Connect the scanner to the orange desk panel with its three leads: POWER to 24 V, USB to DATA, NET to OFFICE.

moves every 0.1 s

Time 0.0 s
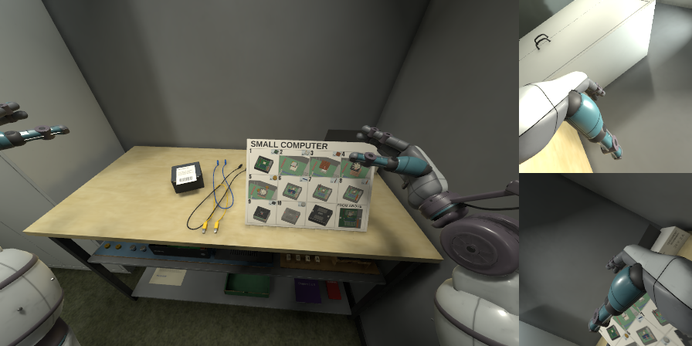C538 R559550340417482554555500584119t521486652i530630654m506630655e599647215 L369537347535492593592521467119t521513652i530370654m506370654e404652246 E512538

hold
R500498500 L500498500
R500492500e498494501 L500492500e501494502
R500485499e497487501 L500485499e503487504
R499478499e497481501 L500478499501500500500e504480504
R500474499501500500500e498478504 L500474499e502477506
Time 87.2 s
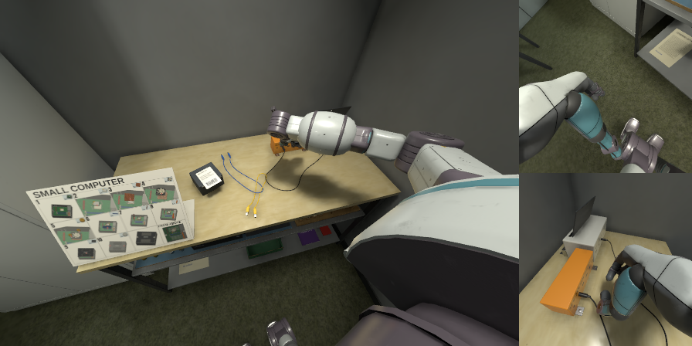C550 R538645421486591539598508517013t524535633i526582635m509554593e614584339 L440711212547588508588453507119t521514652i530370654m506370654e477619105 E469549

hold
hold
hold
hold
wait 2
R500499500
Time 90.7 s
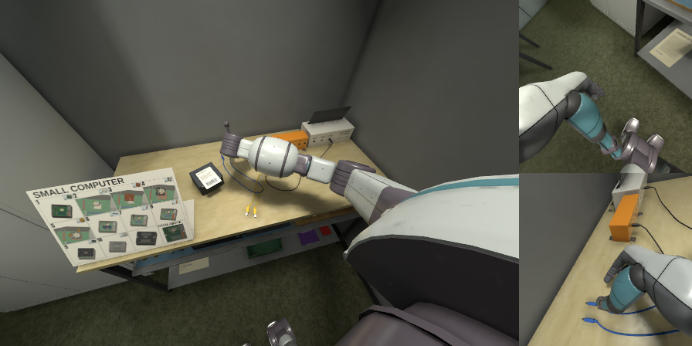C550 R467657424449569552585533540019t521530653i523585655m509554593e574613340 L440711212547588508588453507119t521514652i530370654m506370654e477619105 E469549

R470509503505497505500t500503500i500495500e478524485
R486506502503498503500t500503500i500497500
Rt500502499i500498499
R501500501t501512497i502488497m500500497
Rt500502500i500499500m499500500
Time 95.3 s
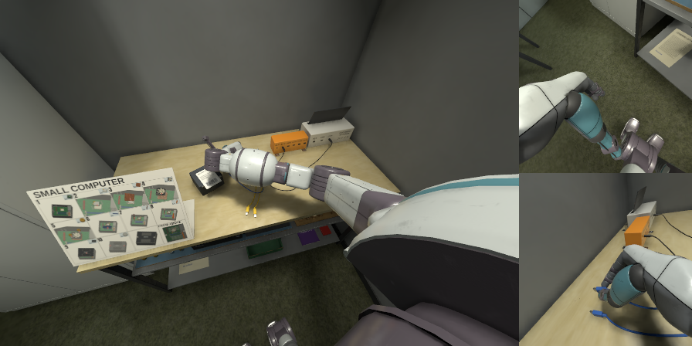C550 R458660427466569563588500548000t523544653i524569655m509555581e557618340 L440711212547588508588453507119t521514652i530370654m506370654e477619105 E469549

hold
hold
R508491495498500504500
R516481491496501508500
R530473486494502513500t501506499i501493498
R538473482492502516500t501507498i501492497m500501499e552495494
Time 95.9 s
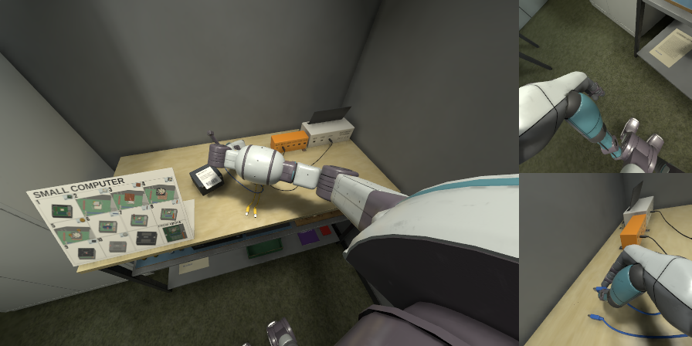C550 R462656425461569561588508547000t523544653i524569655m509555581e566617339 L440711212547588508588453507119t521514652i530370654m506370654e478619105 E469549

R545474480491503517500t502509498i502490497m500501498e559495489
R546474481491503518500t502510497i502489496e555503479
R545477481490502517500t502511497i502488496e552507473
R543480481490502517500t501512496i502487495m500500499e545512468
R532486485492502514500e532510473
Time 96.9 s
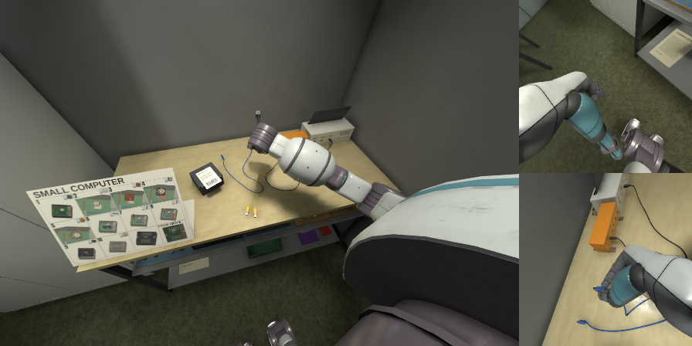C550 R490639410438560550578552534000t523544653i524569655m509556579e597622322 L440711212547588508588453507119t521514652i530370654m506370654e478619105 E469549

hold
hold
B500498497
B500491489
B501482478
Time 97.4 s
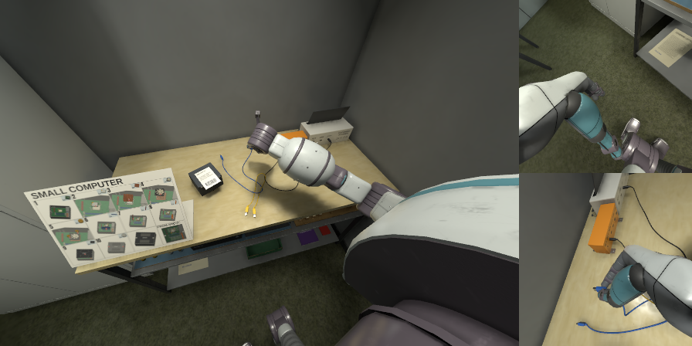C550 R490639411438560551578552534000t523544653i525569655m509556580e598622322 L440711212547588508588452506119t521514652i530370654m506370654e478619105 E469549

B501475468
B501471462
B501471463
B501475469
B500484480
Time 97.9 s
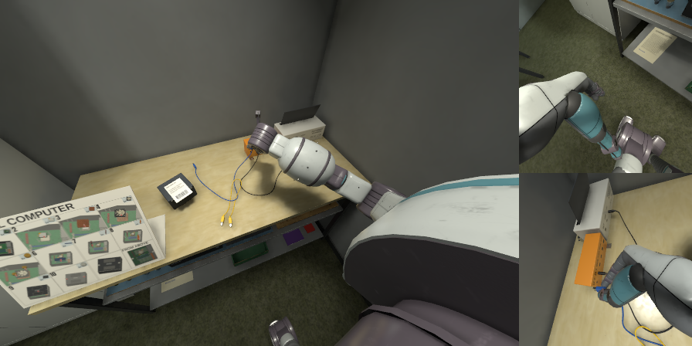C550 R490639410438560550578553534000t523544653i525569655m509556580e596622321 L439711212547588508588453507119t521514652i530370654m506370654e477619104 E469549

hold
hold
hold
hold
hold
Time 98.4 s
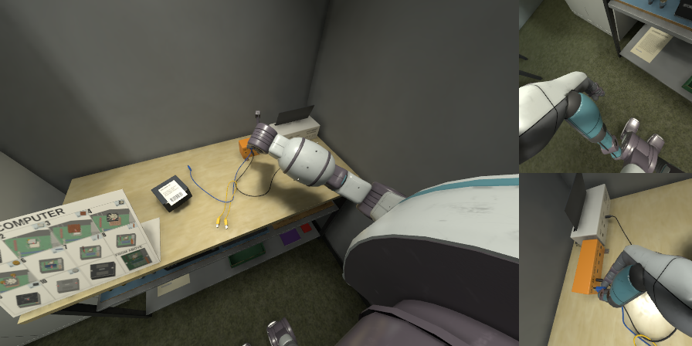C550 R490639411438560550578552534000t523544653i525569655m509556580e597622322 L440711212547588508588452507119t521514652i530370654m506370654e478619105 E469549

hold
hold
hold
R506502502498501504500e501508491
R516505507495502508500e504514481
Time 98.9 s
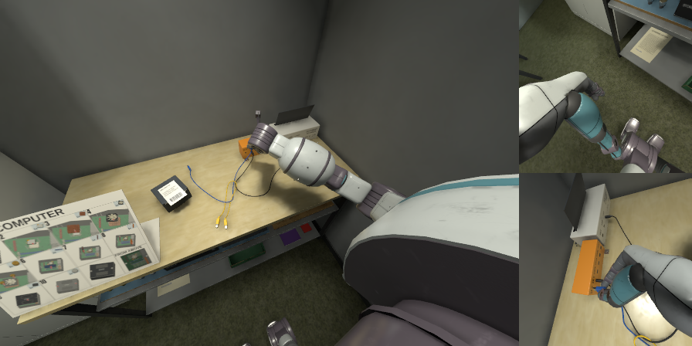C550 R491639411437559550577554534000t523544653i525569655m509556580e597623321 L440711212547588508588453507119t521514652i530370654m506370654e478619105 E469549

R530511513493502512500
R539513518492503514500t501507499i501493498
R546518521491504516500t501508498i501491497
R546518522490504517500t502509497i502490497m500500499
R546517522491503516500t502510497i502489496e526495483
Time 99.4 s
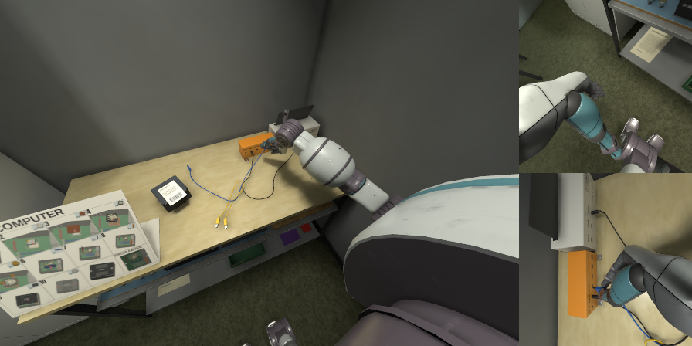C550 R508646419426549546563575520000t523545653i524569655m509556580e607625310 L440711212547588508588453507119t521514652i530370654m506370654e477619105 E469549

R545516521491503516500t502511497i502487496e523494486
R545516520491503516500t502512496
R543515519491502517500
R542514519492502517500
R540514518492502517500
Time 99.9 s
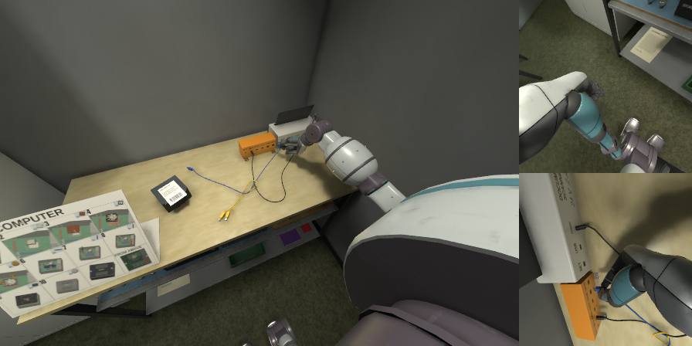C550 R530652429416533543539592505000t524545653i524569655m509556579e615624304 L440711212547588508588453507119t521514652i530370654m506370654e477619105 E469549

R538514517492502517500
R536514516492501516500
R534513516492501516500
R530512516492501516500
R521512514493501513500
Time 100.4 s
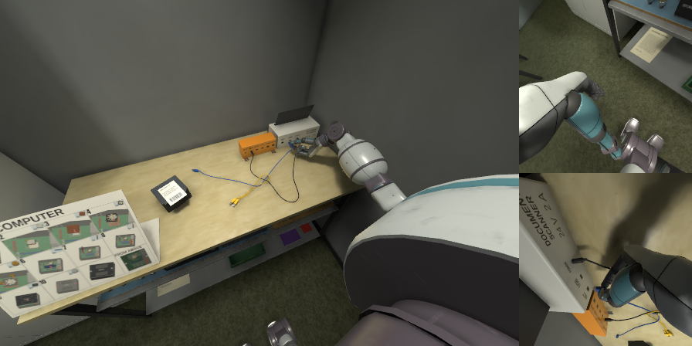C550 R547658438410514541511599491000t524545653i524569655m509556579e612625305 L440711212547588508588453507119t521514652i530370654m506370654e477619105 E469549

R512510511495501510500
R505506507497501505500t499512496i502487495
hold
Rt499508498i502491497
R500500499t499505499i501494498
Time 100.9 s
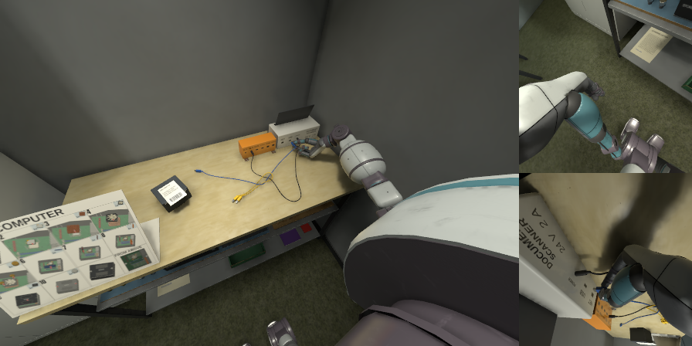C550 R551660441409507541502599486000t522545653i524569655m509556579e609626308 L440711212547588508588453507119t521514652i530370654m506370654e478619105 E469549

Rm500500501
R500501503500499500500
R499503508
R498505512500498500500
R498506513501498499500
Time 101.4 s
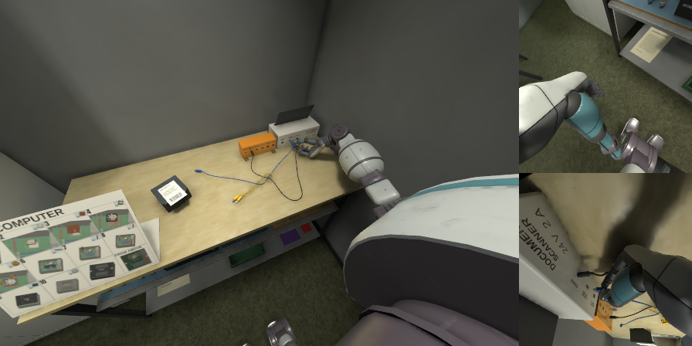C550 R550662443409508540502599486000t521544653i524569655m509556580e607625311 L440711212547588508588453507119t521514652i530370654m506370654e477619105 E469549

R499504511
hold
R500500501
hold
hold
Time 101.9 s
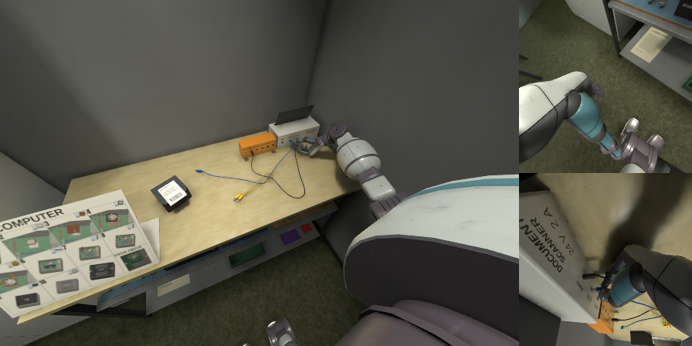C550 R550663446408508539503599487000t521544653i524569655m509556580e605624314 L440711212547588508588453507119t521514652i530370654m506370654e477619105 E469549

R500502502
R500503504
R500502504
R499501504
R499500503
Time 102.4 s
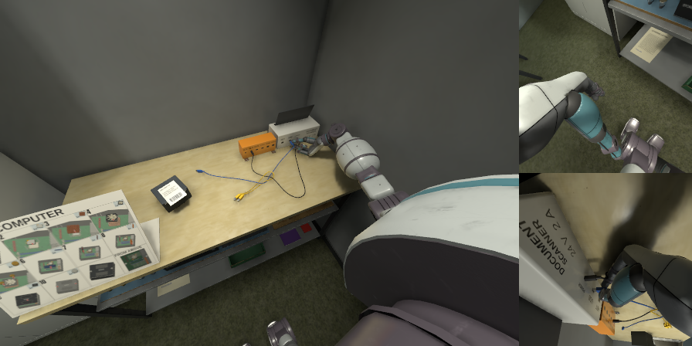C550 R550663447408508539503599487000t521544653i524569655m509556580e604624315 L440711212547588508588453507119t521514652i530370654m506370654e477619105 E469549

R498500503
Rt501507498i501493498m500500501
R499500502t501508498i501492498m500499500
Rt502509498i502490497m500500499
Rt502510497i502488496
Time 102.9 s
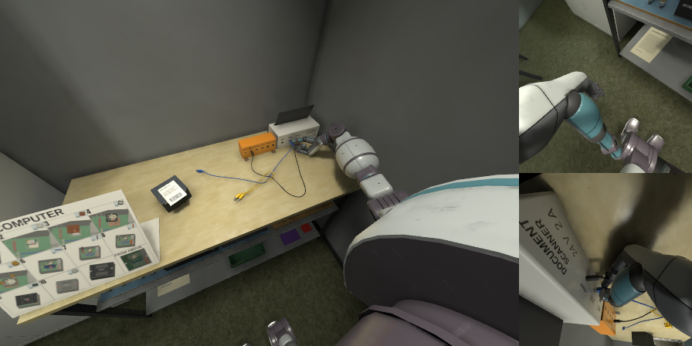C550 R550663448408508539503599487000t520545653i524570655m509555580e603624316 L440711212547588508588453507119t521514652i530370654m506370654e477619105 E469549

Rt502512497i502487496
R499500502499500500500t502513496i502486495
R498499503497500501500
R497499503496500502500i502485495
hold
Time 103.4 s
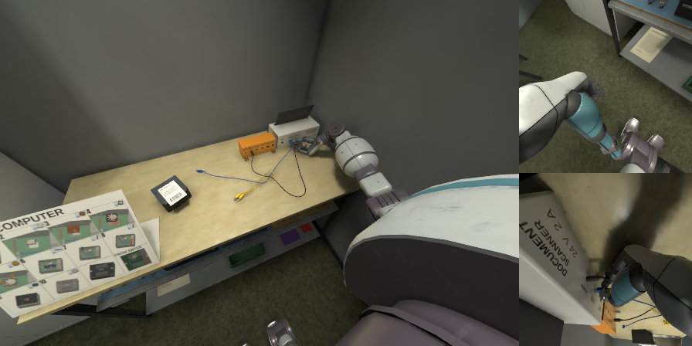C550 R550663448408508539502599484000t520546653i524569655m509556579e603623317 L440711212547588508588453507119t521514652i530370654m506370654e477619105 E469549

hold
R498499503499500499500
R497499503498501499500
hold
R497500503499500500500
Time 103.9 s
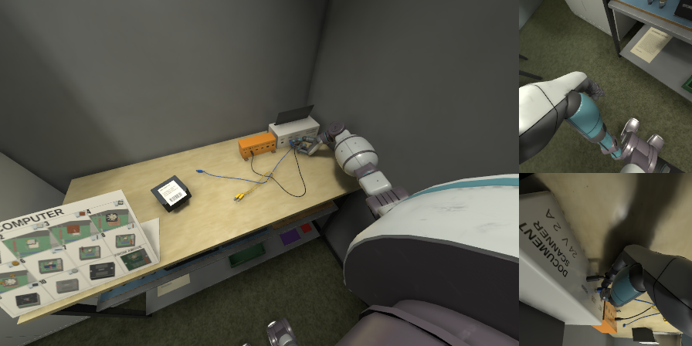C550 R549663449409510540502598481000t519546653i524570656m509556579e602622318 L440711212547588508588453507119t521514652i530370654m506370654e477619105 E469549

hold
hold
hold
R497499503499500501500
R496499504498500502500
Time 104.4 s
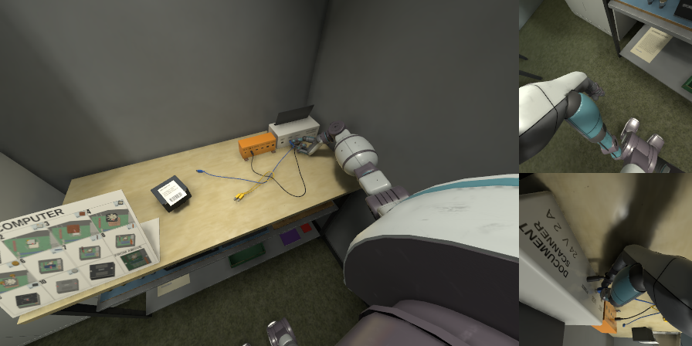C550 R550663449409510539502598480000t519547652i524570656m509556579e602622319 L440711212547588508588453507119t521514652i530370654m506370654e477619105 E469549

hold
hold
hold
R497499503498500501500
R496499503497501502500
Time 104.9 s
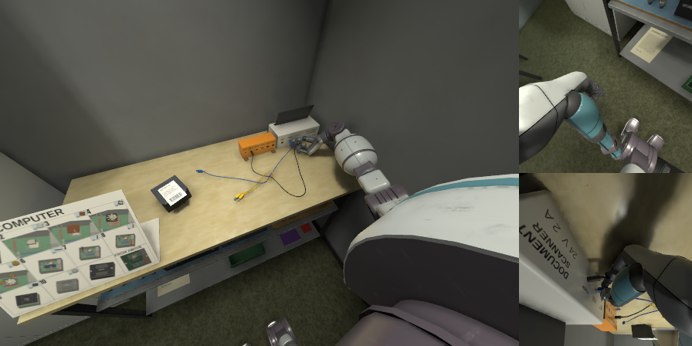C550 R549663449408509539500597478000t518547652i524570656m509556579e601621320 L440711212547588508588453507119t521514652i530370654m506370654e477619105 E469549

R496499504499501499500
R497499503502500495500
R497498503502500495500
hold
R497500503498500506500
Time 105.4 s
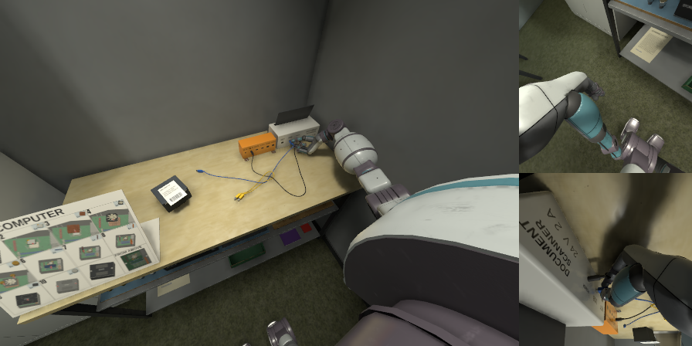C550 R549663449409513540504597477000t518547652i524570656m509556579e602621320 L440711212547588508588453507119t521514652i530370654m506370654e477619105 E469549

R497501503495500513500
R497502502496500512500
R497500503499500505500
R497500502502500498500
R497499502503500495500
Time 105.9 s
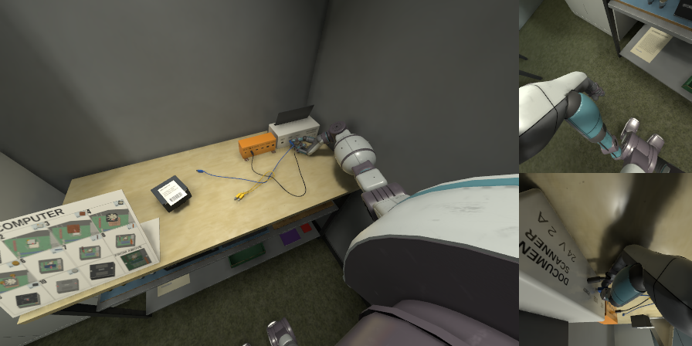C550 R549663449408505539494596473000t518547652i524570656m509556579e600621321 L440711212547588508588453507119t521514652i530370654m506370654e477619105 E469549

R497499502502500496500
R498499503501500498500
hold
hold
hold
R498500501t504512496i503483494
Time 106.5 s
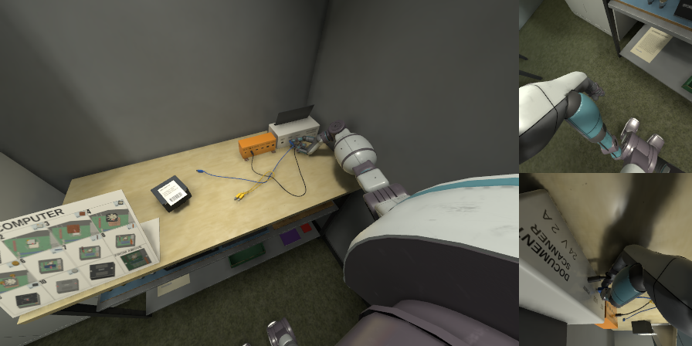C550 R549663449408508539498597475000t518547652i524570656m509556579e601621321 L440711212547588508588453507119t521514652i530370654m506370654e477619105 E469549

R499500501i503484494
R499499501t504508498i502489496m500499503
R499499501t503499500i500499498m500500507
Rt503494501i499506499m500499512
Rt503493501i499507500m500500511
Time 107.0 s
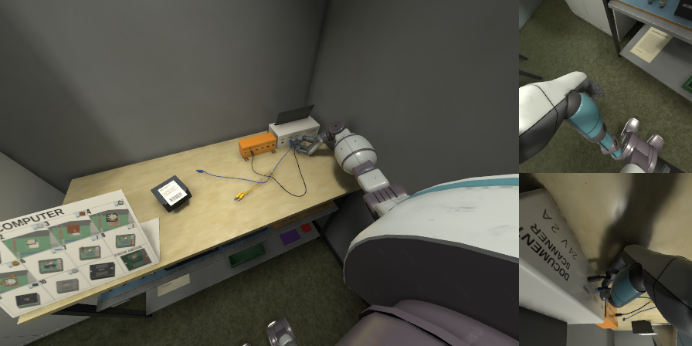C550 R549663449408508539498597475000t520545653i524571655m509555586e601621320 L440711212547588508588453507119t521514652i530370654m506370654e477619105 E469549

Rt502493501i499507500
Rt500497500i499505500
hold
hold
hold
R500501499
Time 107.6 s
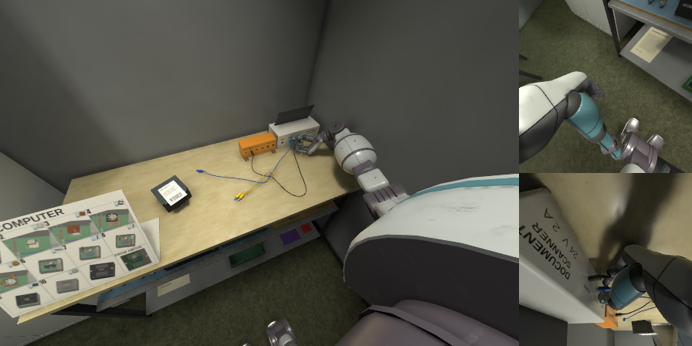C550 R549663450408508539498597475006t521539653i524577654m509555593e601621320 L440711212547588508588453507119t521514652i530370654m506370654e478619105 E469549

R501501494i499503501
R503501489
R503501488
R503501491e509501491
R501501495i500501500
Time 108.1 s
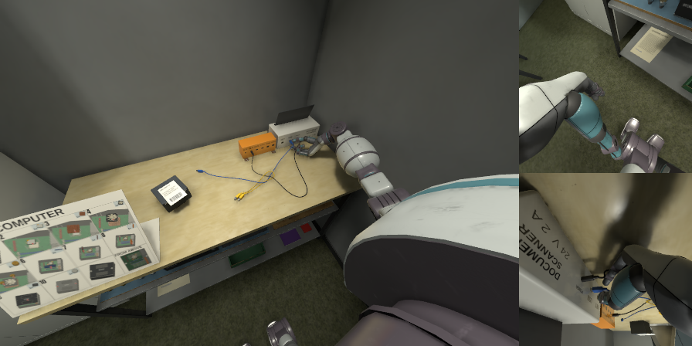C550 R550663446408509539498597475007t521539653i523578655m509555593e604623317 L440711212547588508588453507119t521514652i530370654m506370654e477619105 E469549

hold
Ri500500501
Rt500501500i500499500
Rt500504500i500495500
Ri501492499
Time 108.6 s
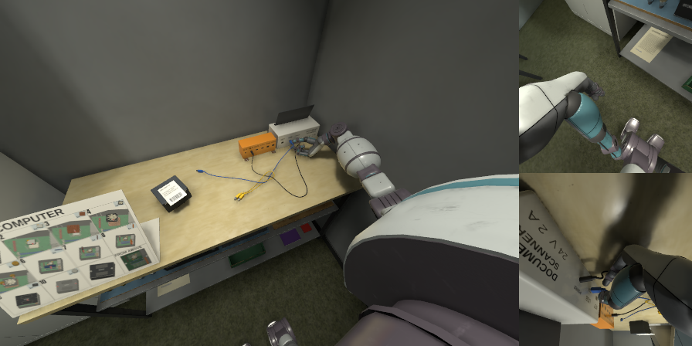C550 R550663445408508539498597475004t521541653i524575655m509555593e605622316 L440711212547588508588453507119t521514652i530370654m506370654e477619105 E469549

Rt500504500i501494500
Rt500504500i501494500
Rt500504500i501495500
Rt500504500i501494500
Rt500504500i500499499
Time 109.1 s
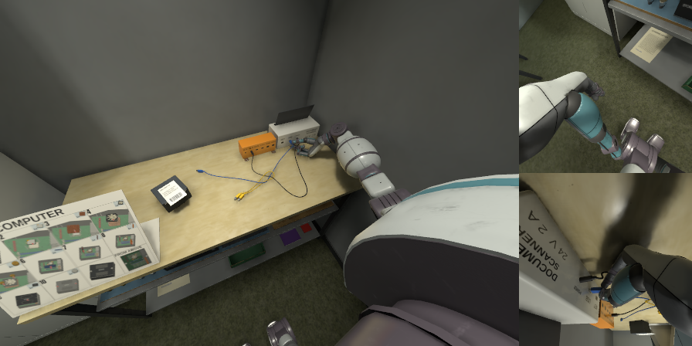C550 R550663445408508539498597475000t521545653i525569656m509555593e605622316 L440711212547588508588453507119t521514652i530370654m506370654e477619105 E469549

Rt501505499i501493498m500499499
Rt501511497i502486496m500499496
Rt502515496i503485495
Rt501511497i501491497m500500496
Rt501510498i501492498m500500496
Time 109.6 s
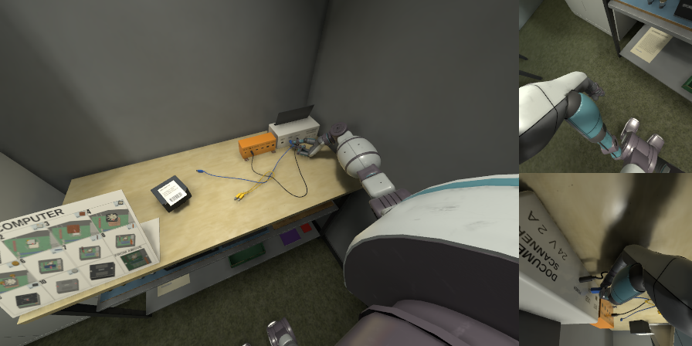C550 R550663445408508539498597475000t521547654i525566656m509554588e605622316 L440711212547588508588453507119t521514652i530370654m506370654e477619105 E469549

hold
hold
hold
hold
R499500502501499500500t502510497i501491497
R499500503501498500500m500500501
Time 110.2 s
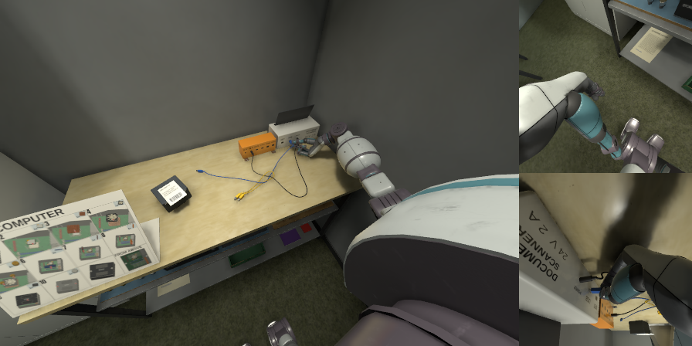C550 R550663445408508539498597476000t520547654i525565655m509554586e604622316 L440711212547588508588453507119t521514652i530370654m506370654e477619105 E469549

R499500505501498501500
R499500505501498501500t502511497i502491497
hold
R498498504
hold
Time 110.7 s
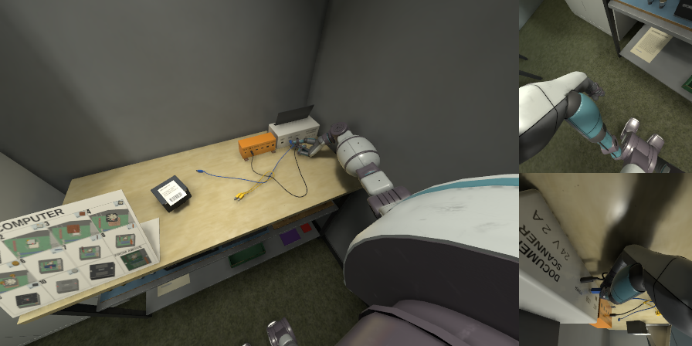C550 R550663446407507536498597476000t519547654i526565655m509554587e603622318 L440711212547588508588453507119t521514652i530370654m506370654e477619105 E469549

hold
hold
R497499505501500500500
R497499507501499500500
R497499508
R496498508
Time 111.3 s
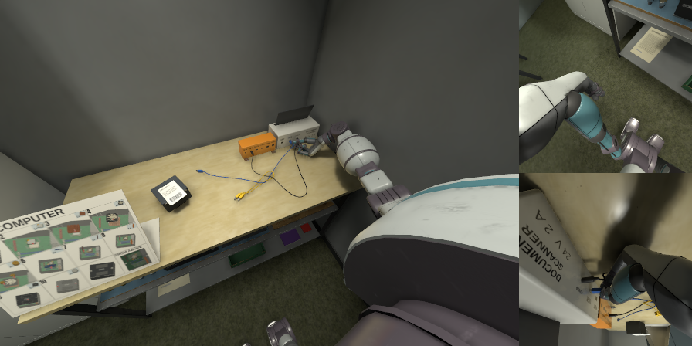C550 R550663446407507535499597476000t519547654i525565655m509554587e603621319 L440711212547588508588453506119t521514652i530370654m506370654e477619105 E469549

hold
hold
R495498508501499500500
R495498509
R495497510
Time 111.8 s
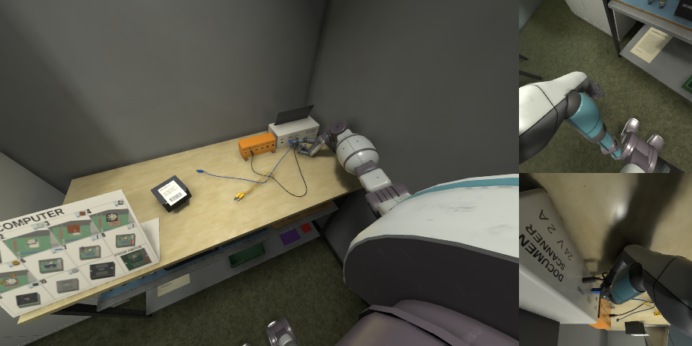C550 R550663447406508534499597476000t519547654i525565655m509554587e602620321 L439711212547588508588453506119t521514652i530370654m506370654e477619105 E469549

R495498509500500501500
hold
R495497506501500500500
hold
hold
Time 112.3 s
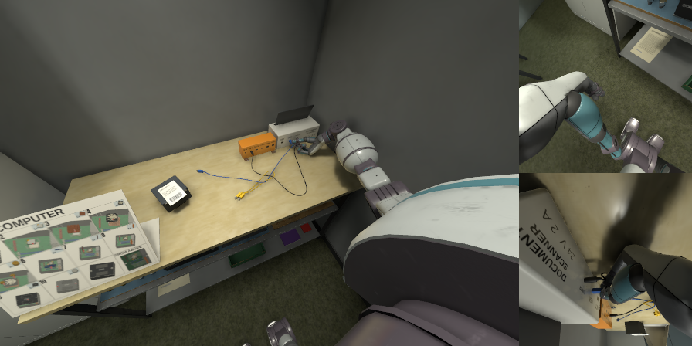C550 R550663448406508533500597476000t519547654i525565655m509554587e601620322 L439711212547588508588453506119t521514652i530370654m506370654e477619105 E469549

R495498506
R494498507501500501500
R494498508
R493498509
hold
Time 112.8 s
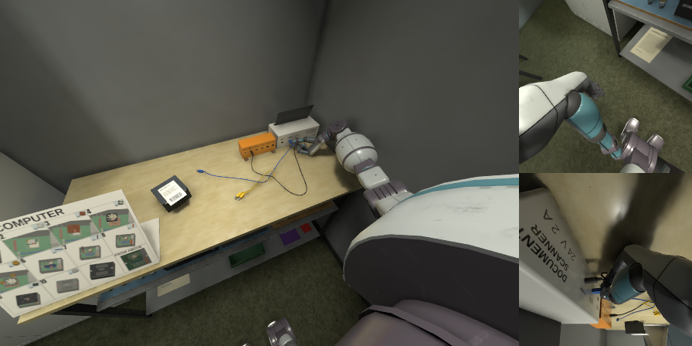C550 R550663448406507533499597476000t518547654i525565655m509554587e601619323 L439711212547588508588453506119t521514652i530370654m506370654e477619105 E469549

hold
R494498505
R495498503
R496499501
R497499499
R497499499
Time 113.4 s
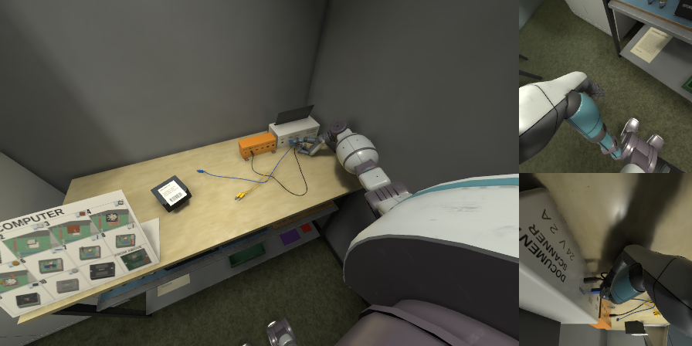C550 R551663447406507533499597476000t519547654i526564655m509554587e602620321 L440711212547588508588453507119t521514652i530370654m506370654e477619105 E469549

R497499499
Rt502505498i500497499m500500502
Rt502496499i498511501m500500504
Rt502491499i497519501m499500506
Rt501490499i497517499
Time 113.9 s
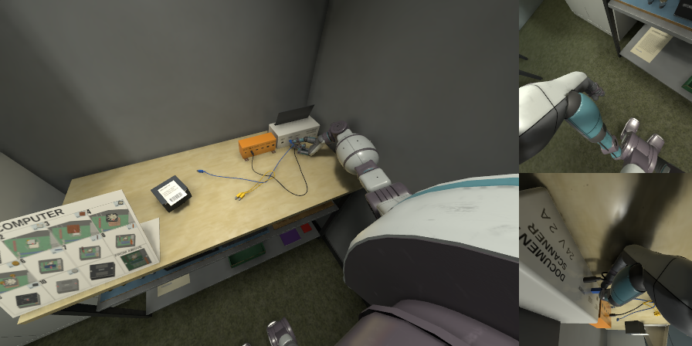C550 R551663447406507534499597477000t521545653i525568656m509554589e602620320 L440711212547588508588453507119t521514652i530370654m506370654e477619105 E469549

hold
Rt500496500i499505499
R500503499500500500500t500499500
R503502498i499506501
R514496492501500499500
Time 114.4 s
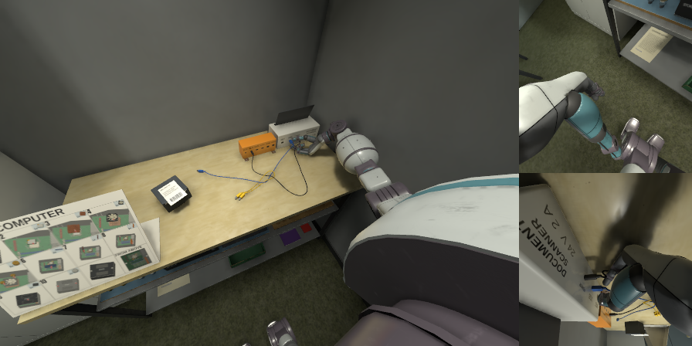C550 R550662447406507533500597477010t521536653i524577654m508554593e602620321 L440711212547588508588453507119t521514652i530370654m506370654e478619105 E469549

R526489487501500497500i499507501
R526480486503500492500
R517473490505500488500i500499500
R508473491507500485500i500497500
R506474492507500484500
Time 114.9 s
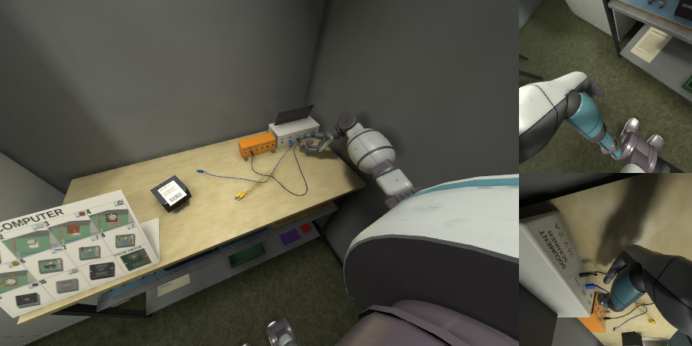C550 R559653441408520534515598484012t521536653i523582655m508554593e616617313 L440711212547588508588453507119t521514652i530370654m506370654e477619105 E469549

R506474493506500484500
R506474493506500485500
R505479494505500488500
R503485495504500491500
R502492498502499495500
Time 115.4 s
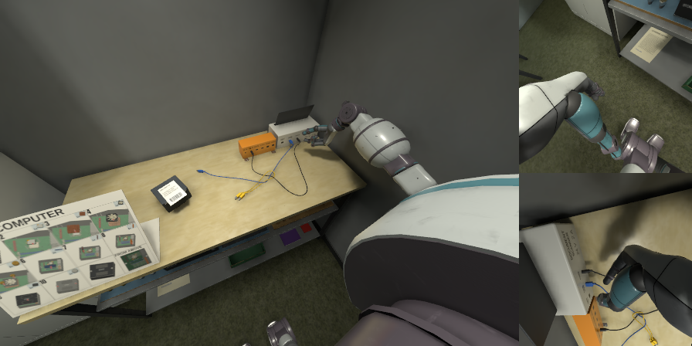C550 R562643438415537538537592493011t521536653i523581655m508554593e626609310 L440711212547588508588453507119t521514652i530370654m506370654e477619105 E469549

hold
hold
hold
hold
R490501496503497500500
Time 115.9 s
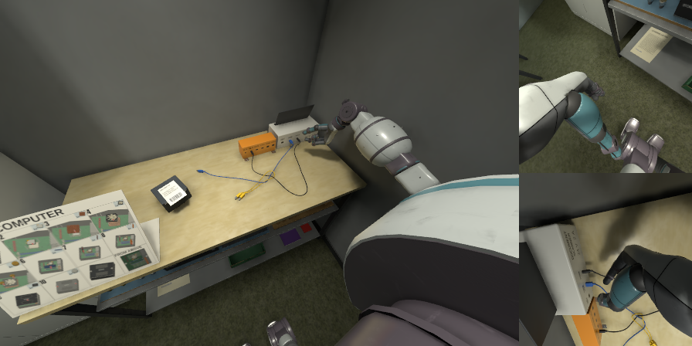C550 R562642438415538537539592494011t521536653i523581655m508554593e627608309 L440711212547588508588453507119t521514652i530370654m506370654e477619105 E469549

R479503491506493499500
R465509485508490499500
R456513482509489500500
R450515480511487501500
R449513480512486502500
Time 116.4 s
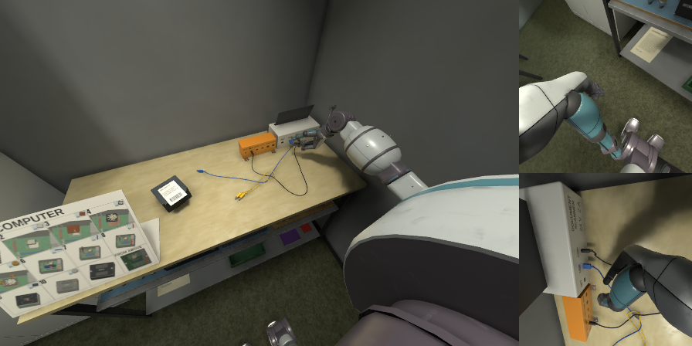C550 R544647430410535527539591513011t521536653i523581655m508554593e624615306 L440711212547588508588453507119t521514652i530370654m506370654e477619105 E469549

R449512480513486502500e489518490
R448511480513486502500
R447509481514486501500
R446507483514486500500
R446506484513487499500
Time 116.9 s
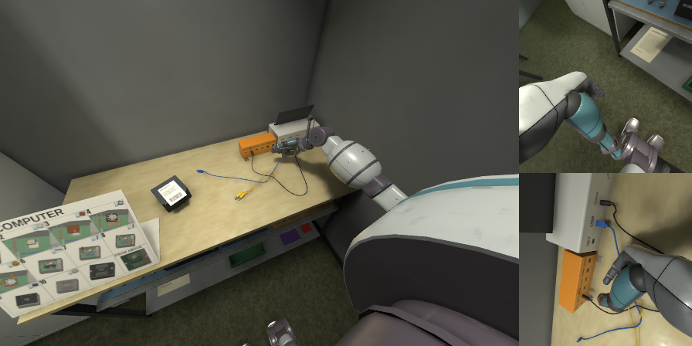C550 R518652420405529511531585542011t521536653i523581655m508554593e617624302 L440711212547588508588453507119t521514652i530370654m506370654e477619105 E469549

R446505485513488498500
R445503486513488497500
R444501487513488496500
R443500488513488495500
R443500489513488494500
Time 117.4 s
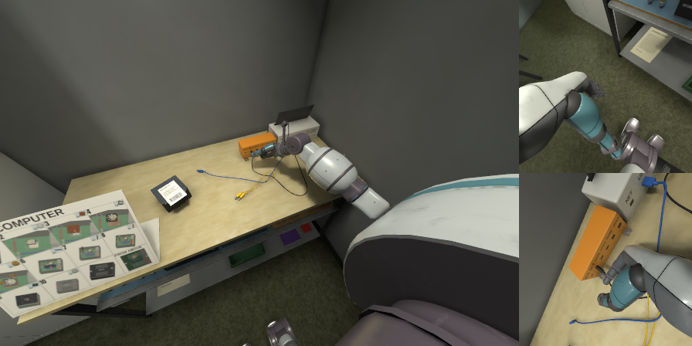C550 R490654412406534498524572566011t521536653i523581655m508554593e605630306 L440711212547588508588453507119t521514652i530370654m506370654e477619105 E469549

R443498490512489493500
R443496491512489492500e468503521
R442496492511489490500e465501523
R442497493511489490500e462500524
R441499493510489490500
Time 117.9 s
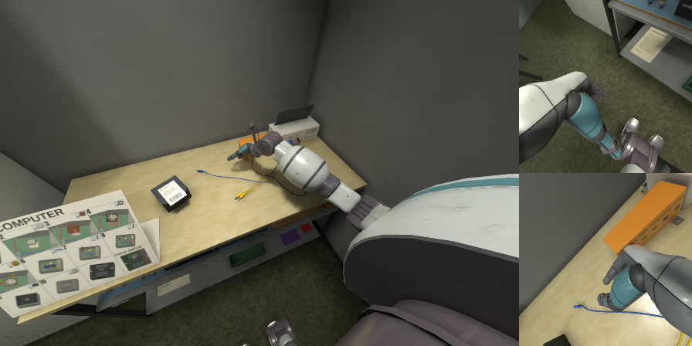C550 R461653408413548488518553583011t521536653i523581655m508554593e588632316 L440711212547588508588453507119t521514652i530370654m506370654e477619105 E469549

R442501493510489489500
R442504492509490490500
R445508492508490492500
R457512493507491494500
R471510496506493496500
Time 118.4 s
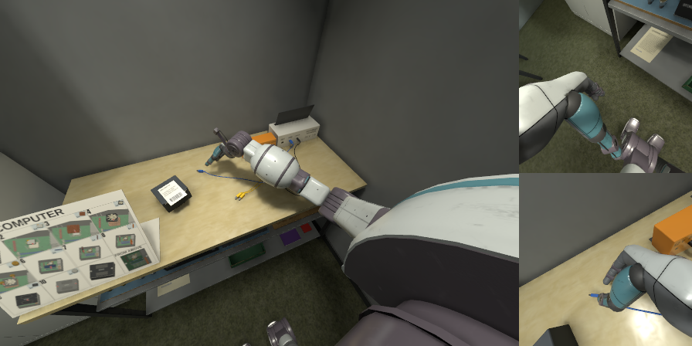C550 R435657404425563481509538592011t521536653i523581655m508554593e567632324 L440711212547588508588453507119t521514652i530370654m506370654e478619105 E469549

R486507497
hold
hold
R501501500500500500500
hold
